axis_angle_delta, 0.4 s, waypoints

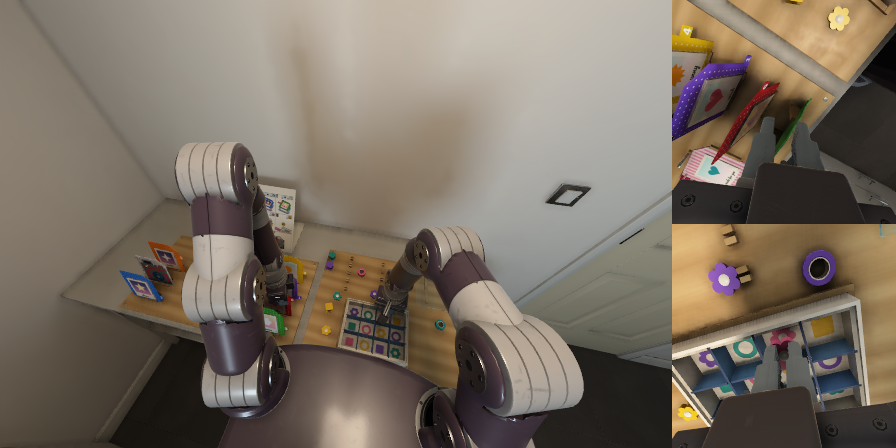R 360 -90 908, 1 0 -100, -12 -99 0, 10. L 283 246 1020, 1 0 -100, -93 -36 -1, 20. Base. Camera 18 18 1709, 65 14 -74, 21 -98 0

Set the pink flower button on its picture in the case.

right position: -0.4 0.3 -0.1; rotation: 0.86 0.51 -0.06 0.3; gripper: 0.0
left position: 0.1 0.0 0.0
base: 0.0 0.0 0.0
